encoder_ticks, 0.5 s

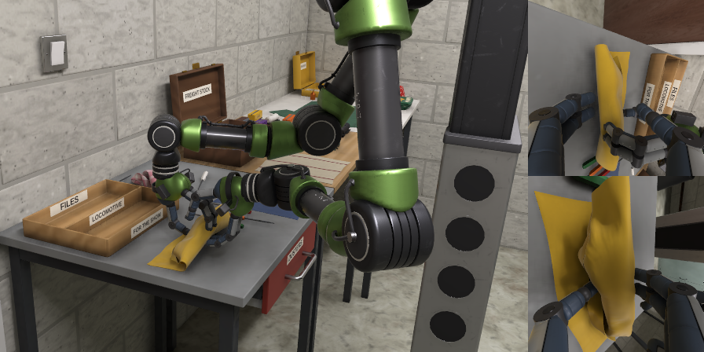R joints -28 21 73 0 -95 -152, 443 21 840, -65 0 -76, -76 0 65, 41, tips 0 -29 144, 12 29 146, -12 29 146. L joints -49 -28 115 -79 -51 -94, 407 80 875, 64 2 -77, 77 2 64, 55, tips 0 36 145, 12 -35 146, -12 -35 146. Torso joints 663. Base. Camera -102 1063 1381, 34 -88 -33, -93 -37 5
1729,2289,2877,2051,970,318,41,0,-29,144,12,29,146,-12,29,146,1490,1727,3360,1145,1469,973,55,0,36,145,12,-35,146,-12,-35,146,663,0,0,2048

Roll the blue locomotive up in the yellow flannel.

1729,2289,2878,2052,969,318,27,0,-16,141,12,18,144,-12,17,143,1496,1737,3329,1131,1484,996,56,0,37,145,12,-36,146,-12,-36,146,663,0,0,2048
